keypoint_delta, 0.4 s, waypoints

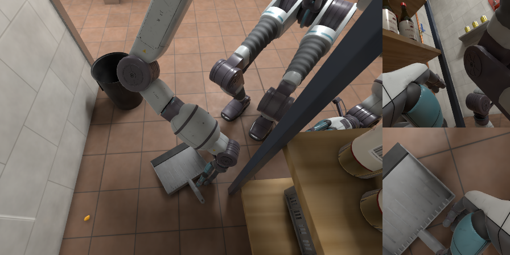R 43 907 216, -60 59 -55, 43 81 40, 52, tips 21 22 153, 30 94 155, 6 95 154. L 404 631 309, -80 56 -19, 45 78 43, 119, tips 21 14 152, 30 -130 154, 6 -130 154. Camera 978, -1 87 49, 100 1 0

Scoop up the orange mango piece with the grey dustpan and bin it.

R498524499t500500500i500499500m500500500 L500500500t500500500i500500500m500500500
